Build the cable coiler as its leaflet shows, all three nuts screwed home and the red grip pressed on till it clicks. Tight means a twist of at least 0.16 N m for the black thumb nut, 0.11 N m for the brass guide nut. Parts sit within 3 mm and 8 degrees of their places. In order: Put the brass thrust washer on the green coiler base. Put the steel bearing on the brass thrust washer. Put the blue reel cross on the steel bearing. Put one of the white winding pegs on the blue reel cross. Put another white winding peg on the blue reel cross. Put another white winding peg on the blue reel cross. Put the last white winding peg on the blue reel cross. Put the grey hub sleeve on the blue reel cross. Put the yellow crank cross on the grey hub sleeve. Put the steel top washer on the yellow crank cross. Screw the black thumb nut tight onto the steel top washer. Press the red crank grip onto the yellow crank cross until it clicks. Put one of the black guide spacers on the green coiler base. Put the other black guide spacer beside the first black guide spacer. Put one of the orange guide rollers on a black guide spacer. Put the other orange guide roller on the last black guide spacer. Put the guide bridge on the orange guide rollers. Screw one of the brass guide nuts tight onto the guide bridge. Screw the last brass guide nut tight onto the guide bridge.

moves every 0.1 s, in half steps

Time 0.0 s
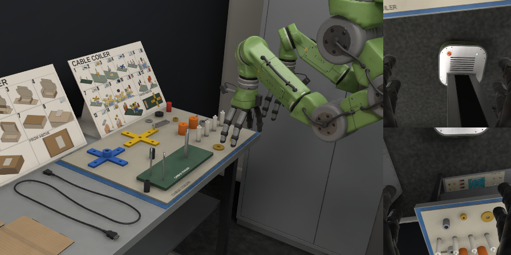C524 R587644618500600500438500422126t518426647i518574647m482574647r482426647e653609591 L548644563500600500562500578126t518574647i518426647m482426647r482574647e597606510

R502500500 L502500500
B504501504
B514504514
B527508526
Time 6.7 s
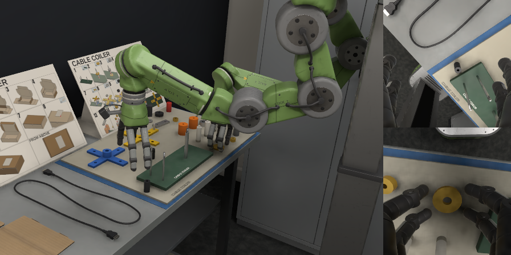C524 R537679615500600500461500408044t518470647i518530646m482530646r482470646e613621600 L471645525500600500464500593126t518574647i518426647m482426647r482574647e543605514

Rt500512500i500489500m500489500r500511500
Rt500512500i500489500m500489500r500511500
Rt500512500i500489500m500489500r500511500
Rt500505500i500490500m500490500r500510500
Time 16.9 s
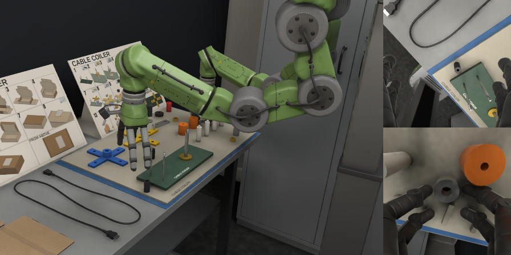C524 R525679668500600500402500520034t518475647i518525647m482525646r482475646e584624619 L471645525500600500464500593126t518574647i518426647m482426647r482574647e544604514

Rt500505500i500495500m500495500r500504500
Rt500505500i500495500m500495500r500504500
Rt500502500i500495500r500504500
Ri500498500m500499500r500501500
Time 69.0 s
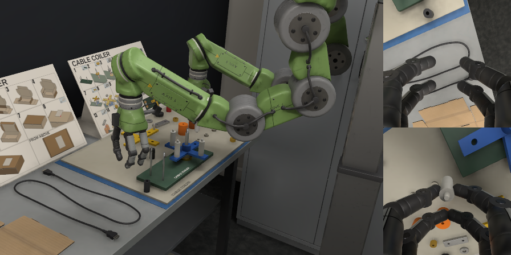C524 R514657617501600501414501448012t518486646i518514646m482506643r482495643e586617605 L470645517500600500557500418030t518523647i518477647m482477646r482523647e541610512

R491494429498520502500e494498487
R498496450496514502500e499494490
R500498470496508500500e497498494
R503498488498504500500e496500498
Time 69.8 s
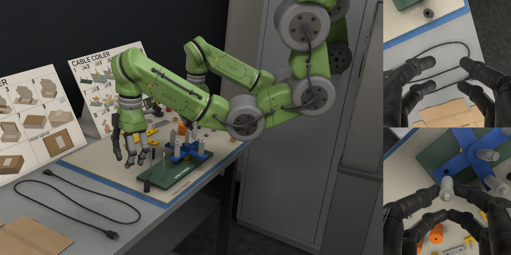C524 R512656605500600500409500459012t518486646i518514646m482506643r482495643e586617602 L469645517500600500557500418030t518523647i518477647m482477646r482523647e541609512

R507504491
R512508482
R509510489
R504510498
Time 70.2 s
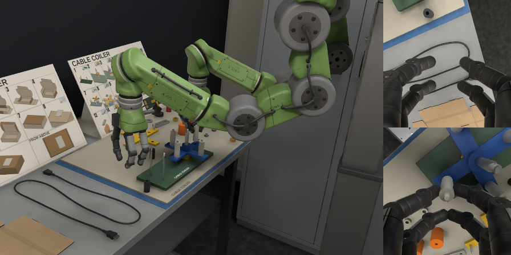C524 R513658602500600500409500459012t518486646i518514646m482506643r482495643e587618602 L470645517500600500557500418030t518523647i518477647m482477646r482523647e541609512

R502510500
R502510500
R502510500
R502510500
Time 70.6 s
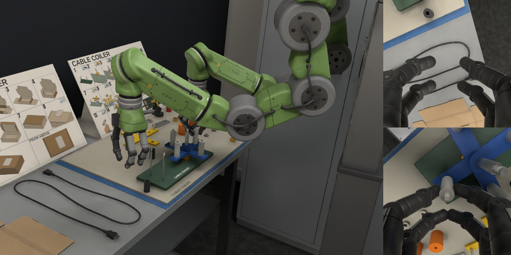C524 R513661602500600500409500459012t518486646i518514646m482506643r482495643e587619602 L469645517500600500557500418030t518523647i518477647m482477646r482523647e541609512

R502506500
R502504500
hold
hold
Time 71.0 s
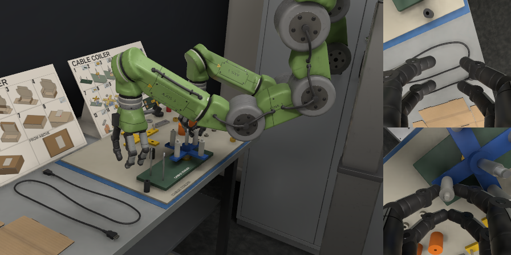C524 R513661602500600500409500459012t518486646i518514646m482506643r482495643e587620602 L470645517500600500557500418030t518523647i518477647m482477646r482523647e541609512

Rt500509497i500488496m500494498r500506498 Lt500502500i500498500m500498500r500502500
Rt500503499i500496499m500498499r500502499
Rt500499500i500501500m500501500r500499500 Li500498500r500502500
Rt500499500m500501500 L502498502
Rt500498500i500501500m500502500r500498500 L501498510500502502500
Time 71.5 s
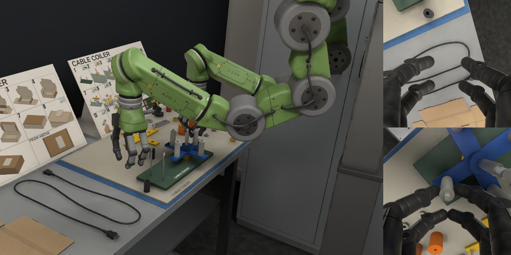C524 R513661602500600500409500459016t518484646i518516646m482508643r482493643e587620602 L470645517500600500557500418034t518525647i518475647m482475646r482525647e541609513

R502498502t500498500i500502500m500502500r500498500 L499500522500504502500
R502488502t500494500i500506500m500508501r500492501 L495502545500510500500
R502476504500502500500t500494500i500507500m500511502r500489502e498498500 L494504567500516500500e488490520
R504458514500504500500i500505500m500511502r500489502e494502501 L495504591500520500500e489480526
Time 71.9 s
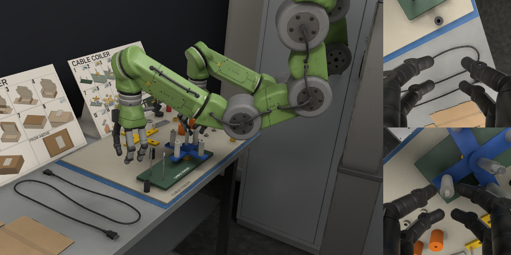C524 R513659602500600500409500459026t518479646i518521646m482514644r482486644e587619602 L468646527500600500550500414034t518525647i518475647m482475646r482525647e540609515

R502446532500510500500m500508502r500492502 L497504611500524500500
R504456568500520500500r500495502 L505504620500526502500
R508474602500530498500r500497501 L513506621502526502500
R516488615500536498500 L521506620502526500500
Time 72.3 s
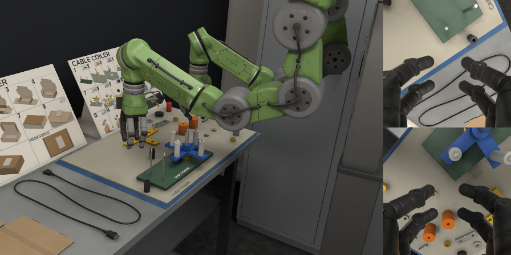C524 R514650616500600500404500473030t518477646i518523646m482522646r482479646e585615605 L468648552500600500533500406034t518525647i518475647m482475646r482525647e536608524

R524494618502536500500r500499500 L526504618502526500500
R532496615502536500500r500499500 L534504617502526502500
R540494612502536500500 L542504614502526502500
R548494609502536500500 L550506611502524500500
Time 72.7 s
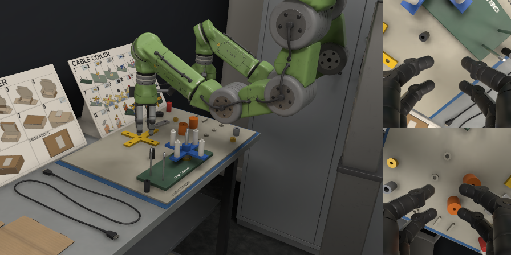C524 R520649642500600499400500500030t518477646i518523646m482522646r482477646e585614611 L475649577500600499514499401034t518525647i518475647m482475646r482525647e535608534

R553494606502536500500 L556506608502524500500
R561494601502536500500 L561508603502524500500
R568496596502536500500 L567510601502524500500
R574496592502536500500 L572516596502524500500
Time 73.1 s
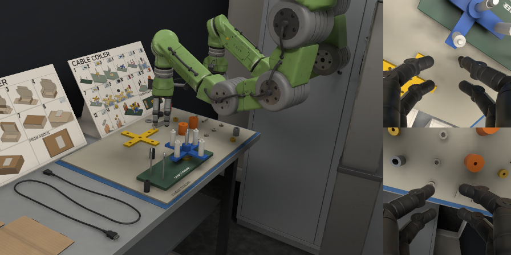C524 R533648665500600499404500527030t518477646i518523646m482522646r482477646e587614618 L488651601500600499496499400034t518525647i518475647m482475646r482525647e537607545

R579494587502534500500 L577522589502524500500
R587494582502534500500 L583524585502522500500
R592494575502536498500 L587524582502522500500
R597494567502536498500 L590524576504522500500
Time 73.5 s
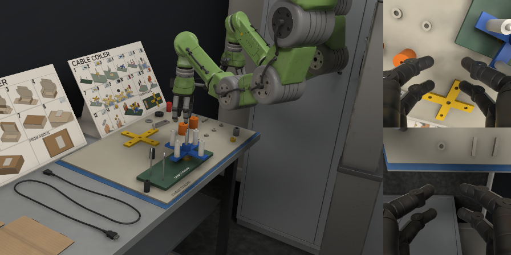C524 R551647684499600499415500552030t518477646i518523646m482522646r482477646e592613624 L506657621500600499479499402034t518525647i518475647m482475646r482525647e542607555

R600494562502534498500 L593526571504522500500
R605496554502534498500 L599526565502522500500
R609496547502534500500 L602524560502522500500
R612494541500534500500 L606524556502520500500
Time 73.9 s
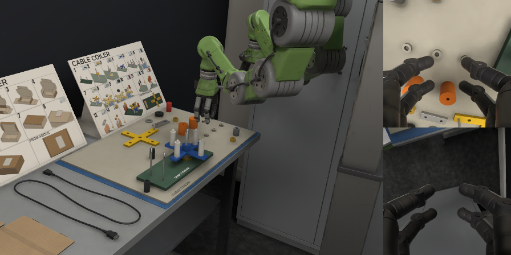C524 R574647696499600500431499573030t518477646i518523646m482522646r482477646e597612628 L527663636500600499463499407034t518525647i518475647m482475646r482525647e550607563

R613494535500534498500 L605524550502520500500
R616494526502534498500 L593520539502518500500
R617494518502534498500 L578516529502514500500
R618494510500532498500 L555510518502510500500
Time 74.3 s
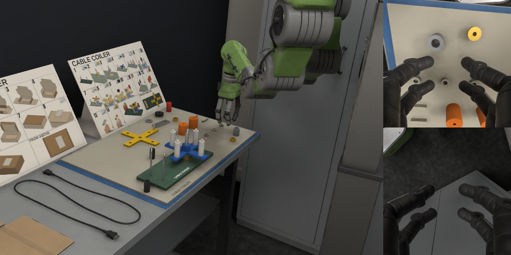C524 R600646703499600500452500588030t518477646i518523646m482522646r482477646e604611631 L547667646499600499451499413034t518525647i518475647m482475646r482525647e558605570

R619494504500532498500 L533506508502506500500
R618494496502534498500 L516502502
R615494488502532498500 L504498498502502498500
R603494483500528498500
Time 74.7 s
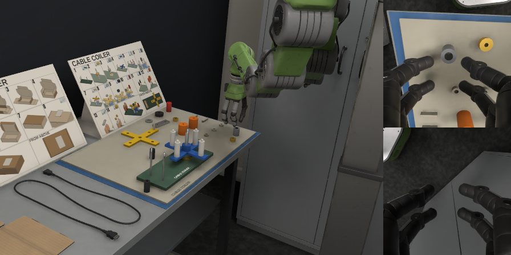C524 R626645703499600500475500597030t518477646i518523646m482522646r482477646e612610632 L552668647500600500448500415034t518525647i518475647m482475646r482525647e560604571

R585496484500524498500
R557496487500516498500
R533496490500510498500
R515498494
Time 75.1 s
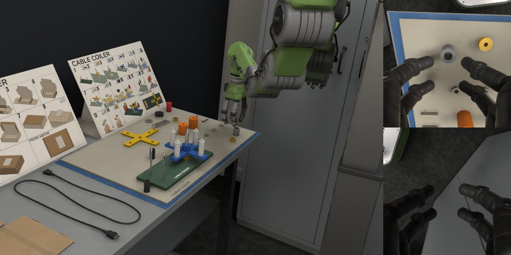C524 R640645701499600500489500599030t518477646i518523646m482522646r482477646e617610632 L552668647500600500448500415034t518525647i518475647m482475646r482525647e560604570

hold
hold
hold
hold
hold
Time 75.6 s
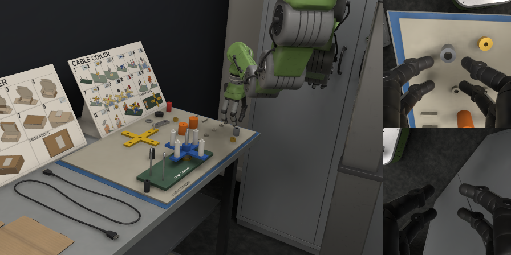C524 R640645701500600500489500599030t518477646i518523646m482522646r482477646e617610633 L551668647500600500448500415034t518525647i518475647m482475646r482525647e560604570

R502496496
hold
hold
hold
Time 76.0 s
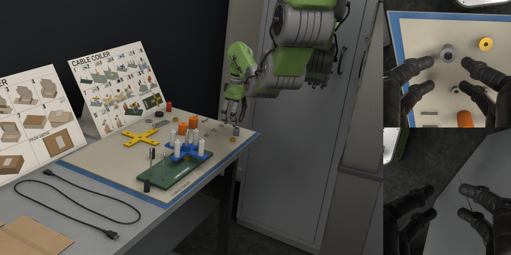C524 R640645701500600500489500599030t518477646i518523646m482522646r482477646e617610632 L551668647500600500448500415034t518525647i518475647m482475646r482525647e560604570

L502510496
L502520496
L500528496
L500532496
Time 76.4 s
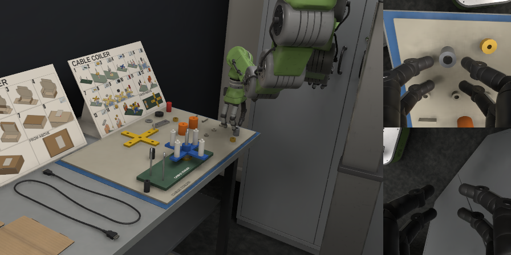C524 R640645701500600500489500599030t518477646i518523646m482522646r482477646e617610632 L551674647500600500448500415034t518525647i518475647m482475646r482525647e560605570

L500526496
L500514498
L502506498
hold
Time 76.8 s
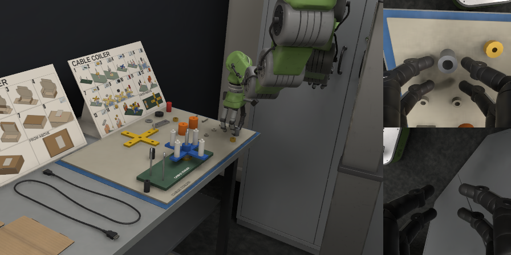C524 R640645701500600500489500599030t518477646i518523646m482522646r482477646e617610632 L551677647500600500448500415034t518525647i518475647m482475646r482525647e560605571

hold
hold
Lt500494500i500506500m500505500r500494500
Lt500488500i500512500m500511500r500488500
Lt500487500i500513500m500512500r500488500
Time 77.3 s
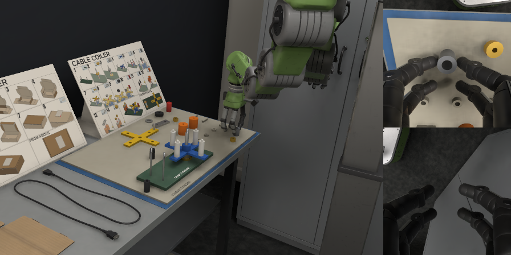C524 R640645701500600500489500599030t518477646i518523646m482522646r482477646e617610632 L551677647500600500448500415021t518518647i518481647m482481647r482518647e560605571

Lt500494500i500506500m500507500r500494500
Lt500500499i500500499m500505500r500495500
Lt500493497i500509496m500504498r500495498
Lt500488495i500517494m500510496r500489495
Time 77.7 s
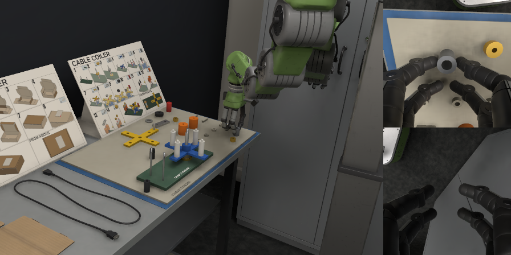C524 R640645701500600500489500599030t518477646i518523646m482522646r482477646e617610632 L551677647500600500448500415020t518517647i518481647m482489646r482510646e560605571

Lt500483494i500523491m500515493r500484492
Li500523491
Lt500484494
hold
hold
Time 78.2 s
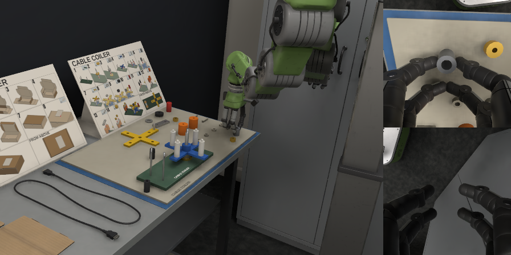C524 R640645701500600500489500599030t518477646i518523646m482522646r482477646e617610632 L551677647500600500448500415018t518516647i518482647m482494644r482505643e560605571

L502492496
L500486496
L493476493
L482466486
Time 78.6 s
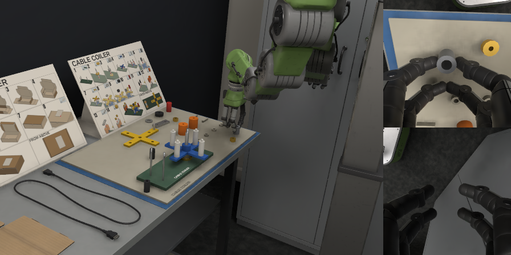C524 R640645701500600500489500599030t518477646i518523646m482522646r482477646e617610632 L551674647500600500448500415018t518516647i518482647m482494644r482505643e559606570

R500498496 L456458469
L428452452
L411454434
L406458425
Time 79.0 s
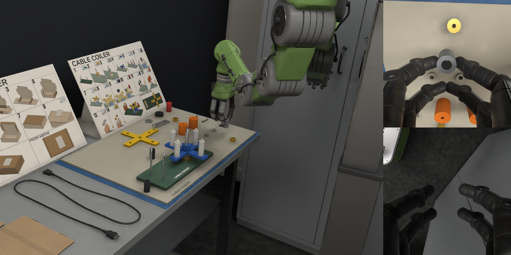C524 R640645700500600500489500599030t518477646i518523646m482522646r482477646e617610632 L537664637500600501448501415018t518516647i518482647m482494644r482505643e554609562

L409460418
L413460416498502502500
L419458411
L424456405
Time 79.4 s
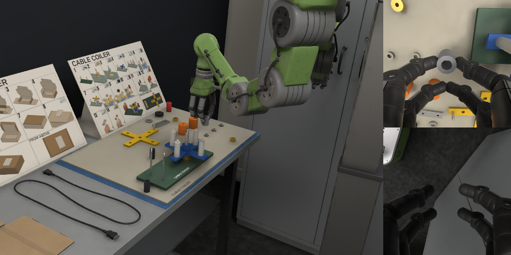C524 R640645700500600500489500599030t518477646i518523646m482522646r482477646e617610632 L518655619500600501447501415018t518516647i518482647m482494644r482505643e549611550

L429456400
L435458399
L449464410
L463468424
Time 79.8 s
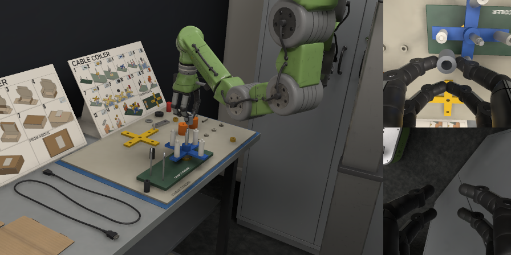C524 R640645700500600500489500599030t518477646i518523646m482522646r482477646e617610633 L504646599500600502447501415018t518516647i518482647m482494644r482505643e546609539

L475478445
L486486465
L492494483498502500500
hold
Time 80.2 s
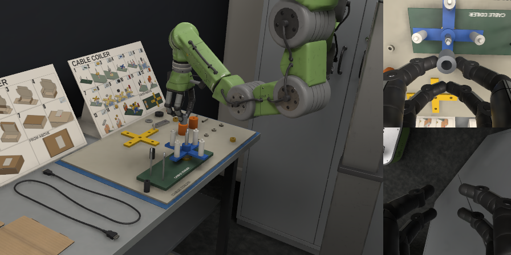C524 R640645700500600500489500599030t518477646i518523646m482522646r482477646e617610633 L500643591500600501447501415018t518516647i518482647m482494644r482505643e547606535

L500500498498500500500
L502498498
hold
L503500496
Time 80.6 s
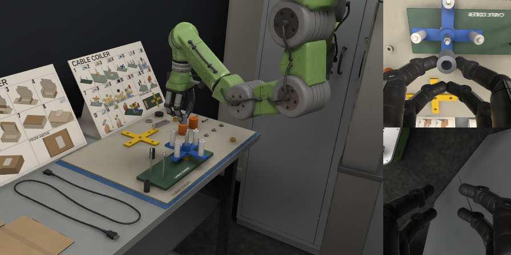C524 R640645700500600500489500599030t518477646i518523646m482522646r482477646e617610633 L500643591500600500447500415018t518516647i518482647m482494644r482505643e546606535

L514502486
L526504479
L522508483
L509510493
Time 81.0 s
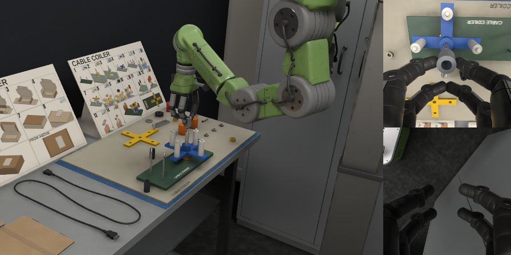C524 R640645700500600500489500599030t518477646i518523646m482522646r482477646e617610633 L504644588499600500447500415018t518516647i518482647m482494644r482505643e550607532

L502512498
L498510500
L500510498
L500510498
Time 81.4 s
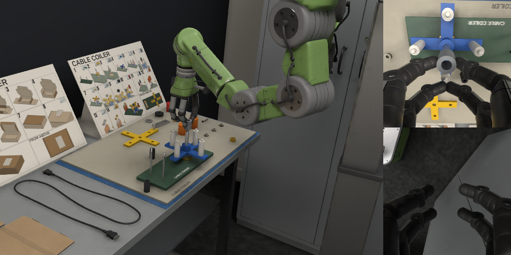C524 R640645701500600500489500599030t518477646i518523646m482522646r482477646e617610633 L504647588500600500447500415018t518516647i518482647m482494644r482505643e550609532

L502514496
L502518496
L502528498
L500536498
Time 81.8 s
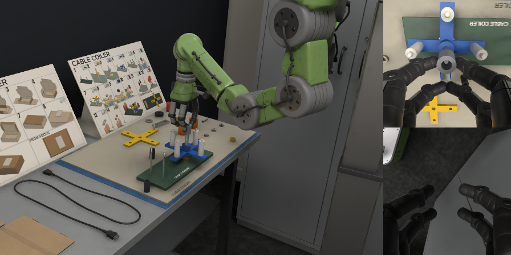C524 R640645700500600500489500599030t518477646i518523646m482522646r482477646e617610633 L504651588500600500447500415018t518516647i518482647m482494644r482505643e550612531

L500542498
L502540498
L502528498
L502514498
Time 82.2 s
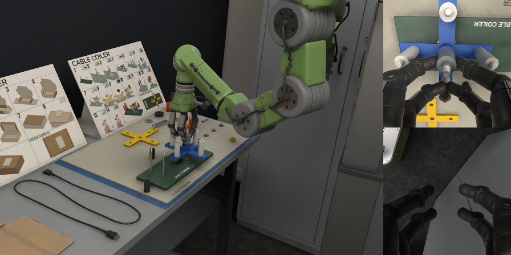C524 R640645701500600500489500599030t518477646i518523646m482522646r482477646e617610633 L504660588500600499447500415018t518516647i518482647m482494644r482505643e550617531

L502506496
hold
hold
hold
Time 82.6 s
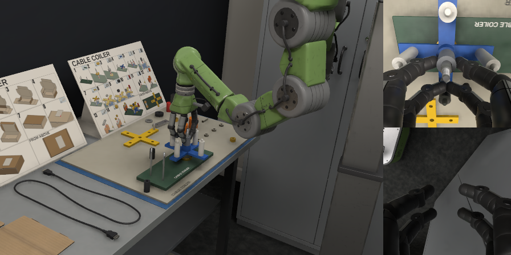C524 R640645700500600500489500599030t518477646i518523646m482522646r482477646e617610633 L504660588500600500447500415018t518516647i518482647m482494644r482505643e551617530

R492500503500498500500t500494500i500506500m500507500r500494500 Lt500492497i500512496m500505498r500495498
R479502509500494500500t500488500i500512500m500513500r500488500 Lt500501500i500501500m500501500r500499500
R460502517500488500500t500484500i500516500m500517500r500484500e487492506 Li500499500m500499500r500501500e500502500
R439504528502482500500t500483500i500518500m500518500r500482500e481488510 Lt500501500i500499500m500498500r500502500
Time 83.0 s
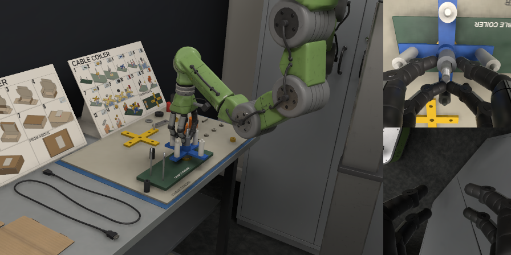C524 R635645703500600499484501599051t518466647i518533646m482533646r482467647e615609634 L504660588500600500447500415021t518518648i518481648m482492644r482506644e551617530

R414508535502476500500t500483500i500518500m500519500r500481500 Lt500501500i500498500m500498500r500502500
R394512539500470502500t500487500i500514500 L500498498t500502500i500498500m500497500r500503500
R383512534500468502500i500508500m500508500 L500488498t500507499i500493499m500489501r500512501
R380512527502470502500 L502474498t500507499m500487502r500515502
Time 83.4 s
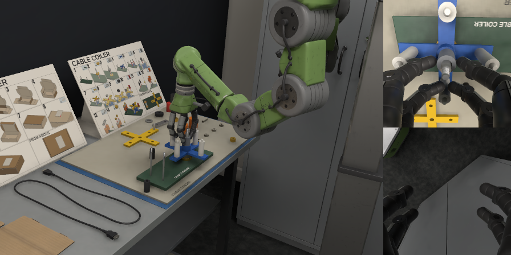C524 R613648711500600499464501593086t518448647i518551647m482551646r482449647e608609639 L503659588500600500447500415027t518520647i518478648m482488644r482511644e551617530

R377510519502470502500 L502452498i500497499m500488502r500513502
R377510513502468502500 L497430494r500508502
R377510503502470502500 L484408484500494500500i500501500m500496501r500504501
R376510495502470502500 L466400470500486500500
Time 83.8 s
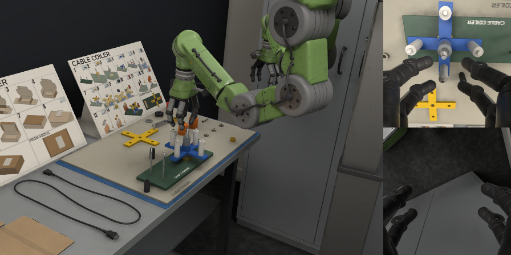C524 R586651715500600499443501582088t518448647i518552647m482552646r482449647e599610642 L502645587499600500448500414035t518525647i518474647m482477646r482524646e549609531

R376510489502470502500 L441426447500478498500
R377510483500470502500 L422462425500470498500m500499500r500501500
R378508475500472502500 L417482413500466500500
R377508467502472502500 L418490407498466500500
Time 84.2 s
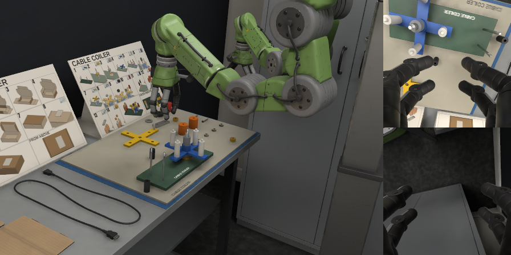C524 R558654712501600499427501568088t518448647i518552647m482552646r482449647e588610643 L487634573500600501467501406035t518525647i518475647m482475647r482525647e543600529

R380510458502470502500 L425492400498466500500
R385510452500472502500 L433494397500466502500
R389510447500472502500 L441494392500466502500
R390510441500472502500 L448494387498466502500
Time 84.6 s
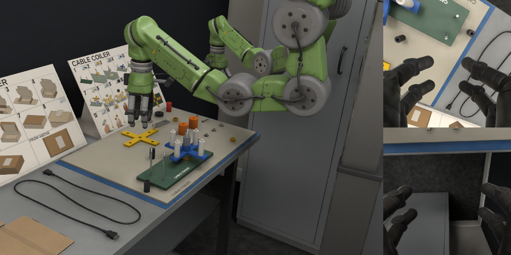C524 R532657702501600500413501550088t518448647i518552647m482552646r482449647e577609641 L471633551500600501493501400035t518525647i518475647m482475647r482525647e537598523

R393508432500472502500 L456494385498466500500
R397508428500472502500e474500487 L462494384498466500500e488466467
R402510423500474502500 L467492381498468502500
R405510419500474502500 L475494380498468502500
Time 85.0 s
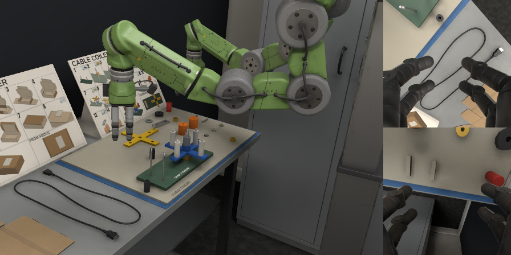C524 R509659687501600500405501531088t518448647i518552647m482552646r482449647e566608637 L462632525500600501518501402035t518525647i518475647m482475647r482525647e534594515

R411510412500472502500 L485494379498468500500
R414508408500474502500 L491494378498468500500
R420510403500474502500 L499494377498468500500
R423510401500474502500 L507494378498466500500
